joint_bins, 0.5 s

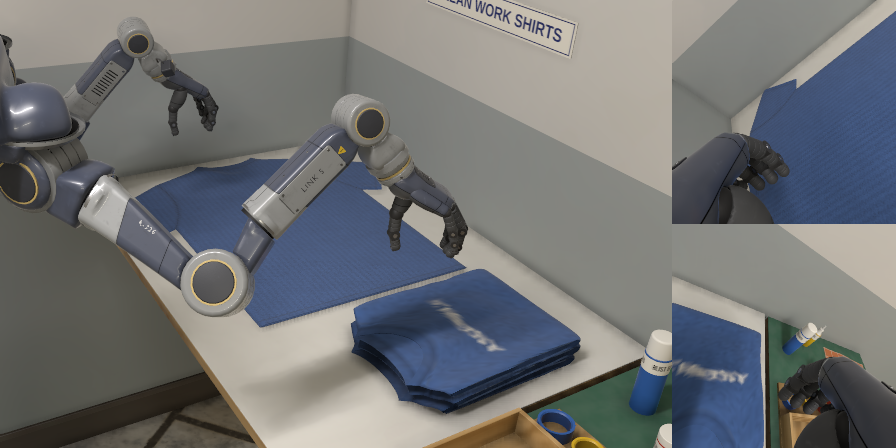R joints 50 71 -37 75 33 -95 19, 583 -459 1081, 0 0 -100, 90 -44 1, 64, tips 15 7 124, 21 85 126, 4 86 125, -12 87 122, -27 89 109. L joints 41 47 -36 107 30 -104 13, 514 268 1015, 0 0 -100, -100 0 0, 63, tips 15 -7 124, 21 -85 126, 4 -86 125, -12 -87 122, -27 -89 109. Torso joints 577. Base. Camera -146 -1288 1692, 50 73 -47, 84 -53 7

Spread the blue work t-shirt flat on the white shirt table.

130 102 117 176 129 117 139 98 128 135 127 128 124 128 128 126 128 128 127 128 128 126 128 148 104 126 155 127 122 116 97 128 121 127 128 132 128 128 130 128 128 129 128 128 131 128 129 128 128 128
